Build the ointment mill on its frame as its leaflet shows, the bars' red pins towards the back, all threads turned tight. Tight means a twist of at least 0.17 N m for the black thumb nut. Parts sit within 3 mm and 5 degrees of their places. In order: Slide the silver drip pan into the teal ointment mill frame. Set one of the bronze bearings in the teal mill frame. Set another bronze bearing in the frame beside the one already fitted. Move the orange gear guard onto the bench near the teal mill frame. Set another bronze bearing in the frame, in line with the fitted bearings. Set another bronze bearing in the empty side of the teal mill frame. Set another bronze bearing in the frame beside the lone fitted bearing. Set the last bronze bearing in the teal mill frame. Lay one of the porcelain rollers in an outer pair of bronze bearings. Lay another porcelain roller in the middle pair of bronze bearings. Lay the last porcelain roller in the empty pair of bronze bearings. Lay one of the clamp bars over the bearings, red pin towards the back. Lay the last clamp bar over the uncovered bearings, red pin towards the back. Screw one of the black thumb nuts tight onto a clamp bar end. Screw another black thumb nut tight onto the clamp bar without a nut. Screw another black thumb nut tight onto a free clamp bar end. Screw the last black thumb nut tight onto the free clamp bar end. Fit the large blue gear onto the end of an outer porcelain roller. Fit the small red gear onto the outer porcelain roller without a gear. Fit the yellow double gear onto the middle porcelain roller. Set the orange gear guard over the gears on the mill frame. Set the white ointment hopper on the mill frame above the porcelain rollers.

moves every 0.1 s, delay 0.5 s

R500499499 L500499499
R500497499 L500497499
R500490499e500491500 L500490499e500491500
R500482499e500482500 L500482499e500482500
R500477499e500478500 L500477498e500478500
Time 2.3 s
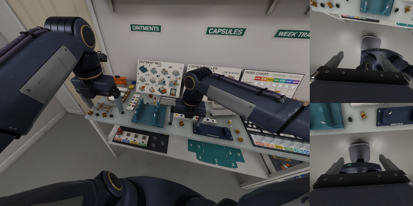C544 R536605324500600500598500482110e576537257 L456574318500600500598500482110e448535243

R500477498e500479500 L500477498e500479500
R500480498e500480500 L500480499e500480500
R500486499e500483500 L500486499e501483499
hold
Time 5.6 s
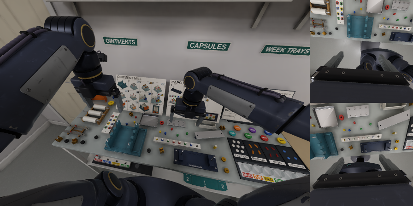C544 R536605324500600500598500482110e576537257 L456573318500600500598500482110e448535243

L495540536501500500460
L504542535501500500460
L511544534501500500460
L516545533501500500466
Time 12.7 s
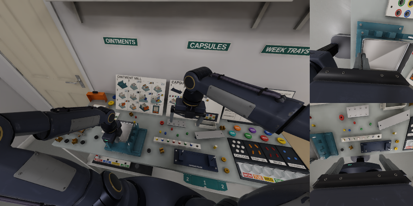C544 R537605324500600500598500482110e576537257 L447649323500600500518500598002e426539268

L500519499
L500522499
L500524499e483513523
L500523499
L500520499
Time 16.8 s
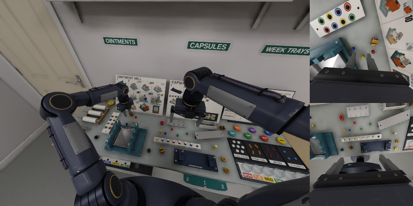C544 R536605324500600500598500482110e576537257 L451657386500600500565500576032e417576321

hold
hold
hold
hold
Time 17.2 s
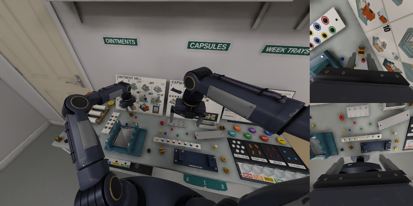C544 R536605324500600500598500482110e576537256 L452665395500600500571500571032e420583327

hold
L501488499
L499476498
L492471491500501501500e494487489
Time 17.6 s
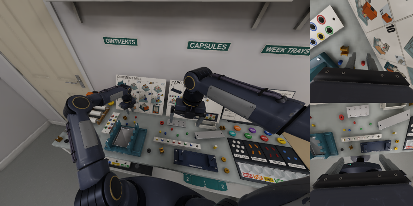C544 R536605324500600500598500482110e576537257 L452668395500600500571500571032e420584328

L484474483500503501500
L473484475500504500500
L468498471499504500500
L475514476499503500500
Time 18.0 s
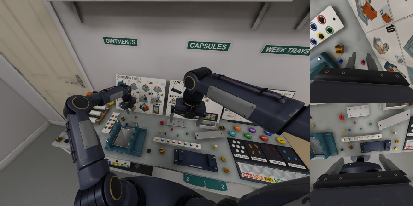C544 R536605324500600500598500482110e576537257 L452665395500600500571500571032e420581326

L487525487
L495525494
L499518498500500500500
L501509498
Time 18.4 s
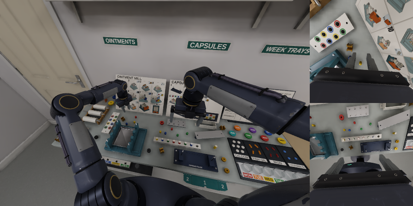C544 R536605324500600500598500482110e576537257 L445656389499600501573500568032e414576319

hold
hold
hold
hold
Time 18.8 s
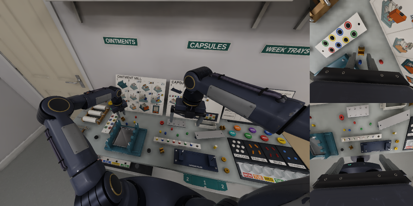C544 R536605324500600500598500482110e576537257 L437664382499600500575501566032e410576316

L500500499
L500502499e497505501
L501504499
L501504499
L501505499
L501505499
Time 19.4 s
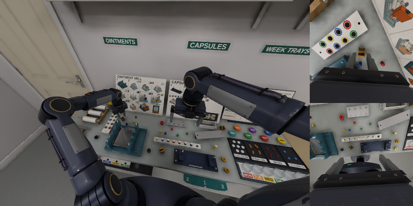C544 R536605324500600500598500482110e576537257 L437667382500600500575501566032e409577316

L501505499
L501504499
L500504499
L500505499
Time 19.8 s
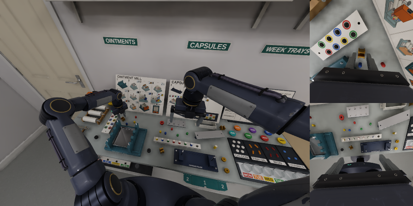C544 R536605324500600500598500482110e576537257 L437669382500600500575501566032e409578317

L500505499
L501505499
L501504499
L501503499
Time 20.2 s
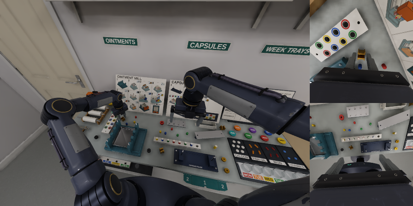C544 R536605324500600500598500482110e576537257 L437671382500600500575501566032e409579317

hold
hold
L500499499501499499468
hold
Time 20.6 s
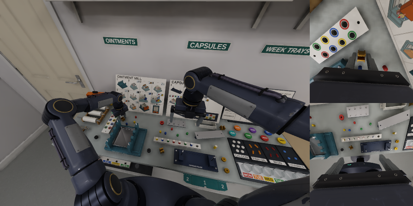C544 R536605324500600500598500482110e576537257 L437674382500600500575501566032e409581318

L500499499500500500500
L501499499
hold
hold
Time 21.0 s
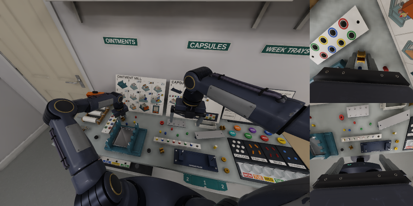C544 R536605324500600500598500482110e576537257 L438675382500600500575500566032e408581318

L501498499
L501490499
L500479499
L501463498500501500500
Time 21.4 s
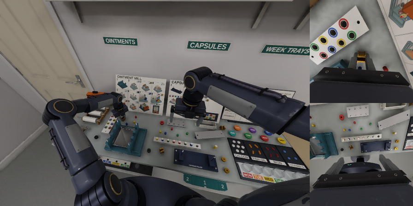C544 R536605324500600500598500482110e576537257 L437675382500600500575500566023e408581318

L505451494500503500500e502478486
L513452485500510500500e501477483
L522461475500518500500e502477482
L531471465500525500500e503478481
L537478458500530500500e504479481
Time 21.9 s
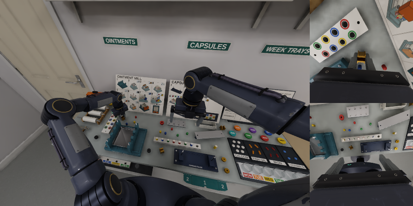C544 R536605324500600500598500482110e576537257 L437669382500600500575500566023e409576316

L540481455500532500500e505481482
L541483455499533500500e506484485
L538491457499531500500e505490491
L534502462500527500500e504496498
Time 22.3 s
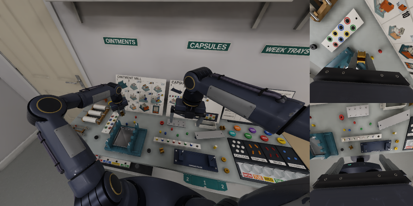C544 R536605324500600500598500482110e576537257 L443652376500600501584500554023e410568309

L521514477500517500500
L509522491
L502516498
hold
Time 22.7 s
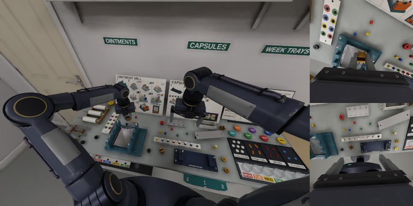C544 R536605324500600500598500482110e576537257 L460643358500600501600500509023e412559301

L500499499500500500500
hold
hold
hold
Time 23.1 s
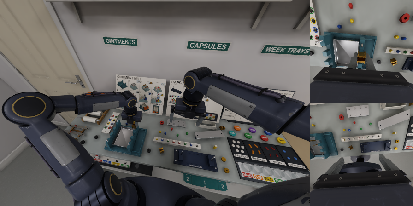C544 R536605324500600500598500482110e576537257 L469648348500600500598500482023e413560302

L500500499
L500501499
L500503499
L500504499
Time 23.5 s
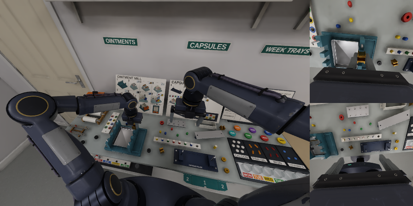C544 R536605324500600500598500482110e576537257 L469650347500600500598500482023e413560303

L500505499
L500505499
L500504499
L501504499
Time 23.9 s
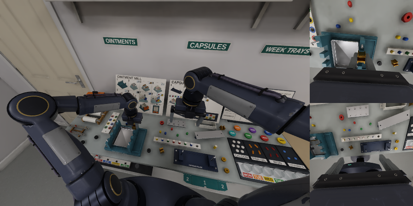C544 R536605324500600500598500482110e576537257 L469650347500600500598500482023e413560303

L501504499
L500505499
L500505499
L500504499
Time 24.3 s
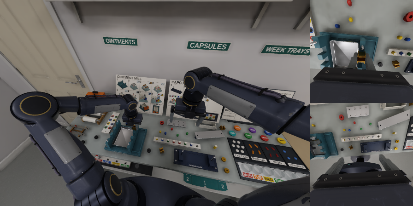C544 R536605324500600500598500482110e576537257 L469653347500600500598500482023e412561304

L500504499
L500504499
L501504499
L501504499
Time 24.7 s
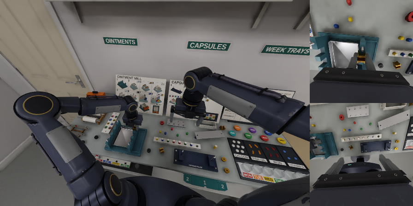C544 R536605324500600500598500482110e576537257 L469656348500600500598500482023e412563306

L500503499
L500501499
hold
hold
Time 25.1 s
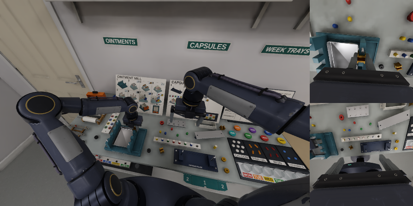C544 R536605324500600500598500482110e576537257 L469658348500600500598500482023e412563307

L500499499
hold
hold
hold
L500499499500500500510
L500499499500500500507
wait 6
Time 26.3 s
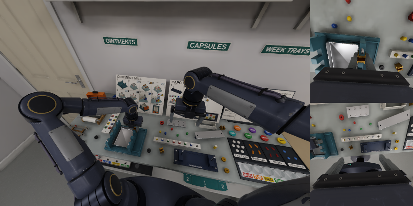C544 R536605324500600500598500482110e576537257 L469659348500600500598500482023e413564307

R507503502500503500460 L501491498
R516508505500507500460 L500480498
R529515510500512500460 L495466499500497500500
R540521514500517500500 L488456500500492500500
R547525518500520500500 L477458502500484500500e498480467
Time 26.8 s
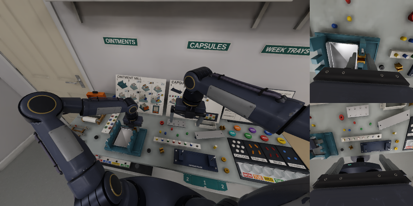C544 R536605324500600500598500482110e576537257 L469658348500600500598500482030e413564307

R550526519501521500460 L469469502500479500500e498484470
R549526519501521500460 L478484501500486500500
R550527519501522500461 L492494500500495500500
R550527520500521499500
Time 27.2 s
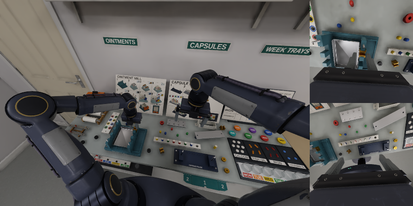C544 R545610328500600499595500469108e577537257 L468648347500600500599500486030e413559302

R549526519500521499500
R549526519501521500500
R549526519501521500500
R549526519500521499500
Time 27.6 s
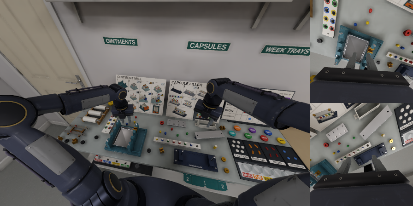C544 R567622337499600500580500440057e580539262 L458637349500600500600500508030e413552290

R549526519500521499500
R550527519501522500500
R548526519501521500500
R549526519501521499500
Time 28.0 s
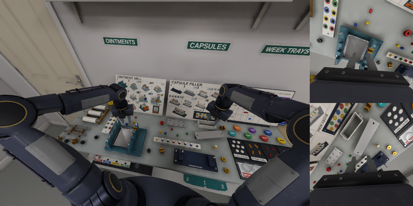C544 R589634345499600499557500418032e582544272 L458637349500600500600500508030e413552290

R545527518501519499500
R535532513501515500500
R521535508501509500500
R510531504500505500500
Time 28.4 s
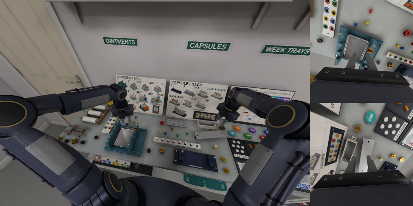C544 R614648355499600499523499403032e589556289 L458637348500600500600500508030e413552290

R503522501
R500511499
hold
hold
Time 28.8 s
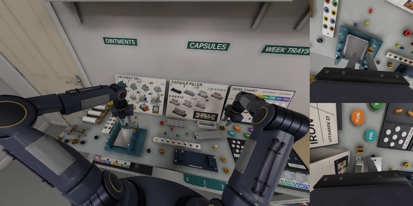C544 R628660361499600500501500400032e594567297 L458637348500600500600500508030e412552289

hold
hold
R499499499
R499498499
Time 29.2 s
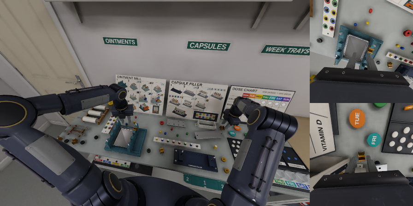C544 R630668362499600499498499400032e596574301 L458637348500600500600500508030e412552289

R499498499
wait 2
R500501498
R499503498
R499507499
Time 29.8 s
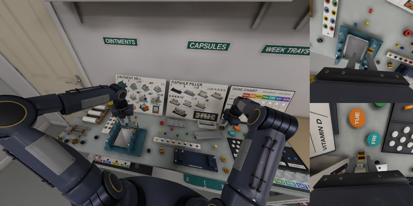C544 R630668362500600500499500400032e596573301 L458637348500600500600500508030e413552290

R499511499
R499512499501501499500
R499511499
R499509498
R499505499
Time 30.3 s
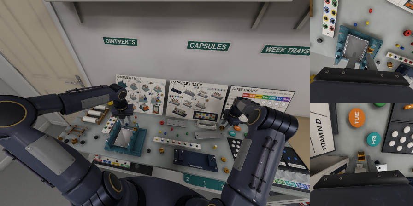C544 R629668362500600500499500400032e596573301 L458637348500600500600500508030e413552290

R499502499
hold
R500499499
R500499499500500500468
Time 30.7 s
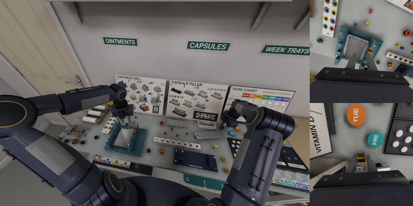C544 R629674362500600500498500400032e596575302 L458637348500600500600500508030e413552290

hold
hold
hold
hold
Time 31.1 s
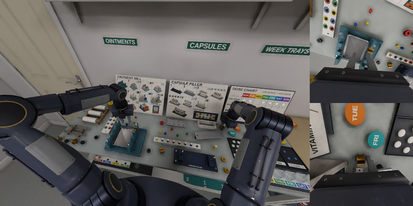C544 R629675362500600500498500400032e596576302 L458637348500600500600500508030e413552290

hold
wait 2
R500491499
R499480499
R498464499
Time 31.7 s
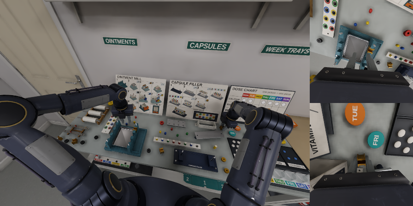C544 R629675362500600500498500400023e596576302 L458637348500600500600500508030e413552290

R495454498500498500500
R485457495500492500500
R471468492500486500500
R456480489499478500500
R446490488499473500500
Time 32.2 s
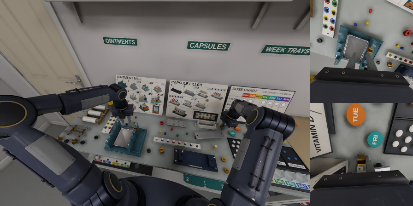C544 R629670361500600500498500400023e595572300 L458637348500600500600500508030e412552289

R441495487500471500500
R441495486500471500500
R440495485500470500500
R441496485499470501500
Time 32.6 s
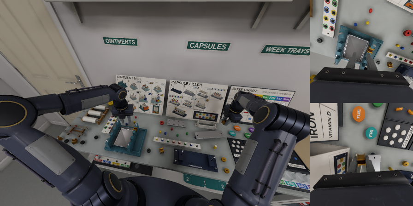C544 R620653359501600501513501401023e590560293 L458637348500600500600500508030e412552290

R442496486499471501500e491492492
R442496486500471500500
R440496486500470500500
R440496486500470500500
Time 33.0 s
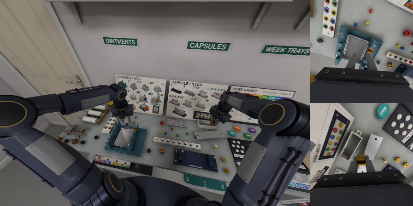C544 R594651354501600501555500416023e583551286 L458637348500600500600500508030e413552290

R442497486500471500500
R442497486500471501500
R444496487500472501500
R450496487500475500500
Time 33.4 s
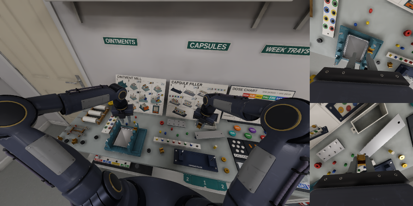C544 R572650349501600500583500444023e579548283 L458637348500600500600500508030e413552290

R463497490500482500500
R476498494500488500500
R489498497
R498499498500499501500
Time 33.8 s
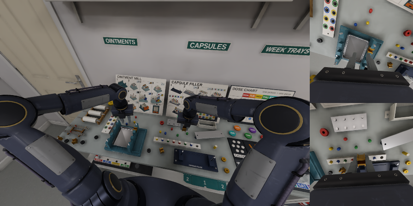C544 R545649343500600501599500487023e573546283 L458637349500600500600500508030e413552290

hold
hold
hold
hold
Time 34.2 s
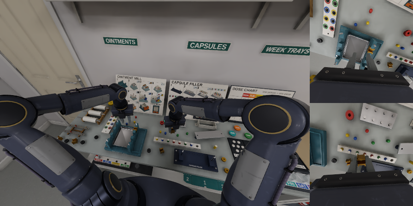C544 R528648339501600501599499517023e567546285 L458637349500600500600500508030e413552290

hold
hold
R502500499
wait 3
B499502499
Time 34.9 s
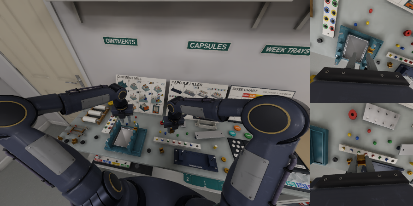C544 R527648339500600501598500518023e567546285 L458637349500600500600500508030e413552290

B498509495
B496519489
B494529484
B492538480
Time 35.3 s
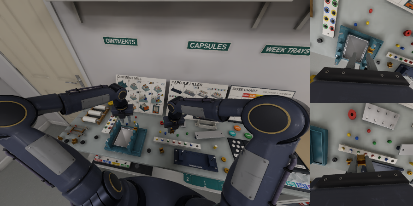C544 R528648339500600501598500518023e567546285 L458637349500600500600500508030e413552290

B490546475
B489553471
B488558469
B488562466
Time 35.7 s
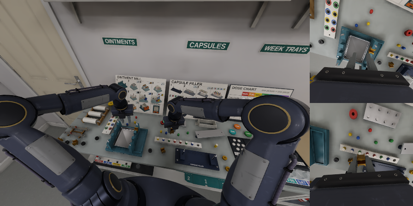C544 R527648339500600501598500518023e567546286 L458637348500600500600500508030e413552289

B487564464
B487564465
B487565464
B488562466
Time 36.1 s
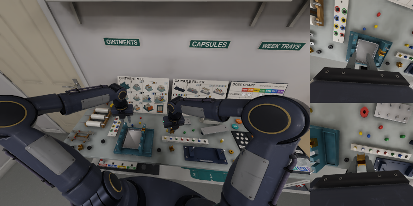C544 R527648339500600501598500518023e566546286 L458637349500600500600500508030e412552290

B488558468
B489554471
B490548474
B492539478
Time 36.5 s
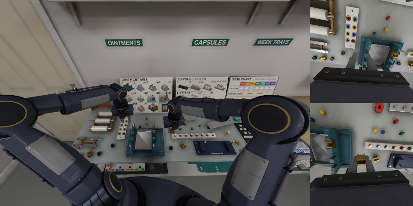C544 R528648339500600501598500518023e567546286 L458637349500600500600500508030e413552290

B494530483
R503499499500500500500 B496521488
B497511494
hold
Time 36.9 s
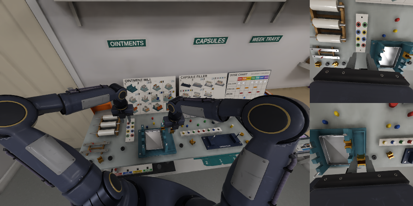C544 R528648339500600501598500518023e568546286 L458637349500600500600500508030e413552290

hold
hold
hold
hold
